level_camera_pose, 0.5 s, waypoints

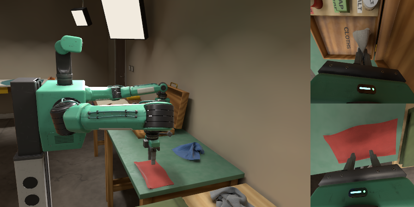R 0 571 1103, 0 100 0, 32 0 -95, 44. L 68 500 1750, -1 100 0, 98 1 20, 5. Base. Camera 648, 1 24 97, 100 -3 0
R500643526500600500532500405044 L517625688499600500598501520005 B500500500

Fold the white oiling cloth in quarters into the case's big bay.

L520627689500600500594500535005
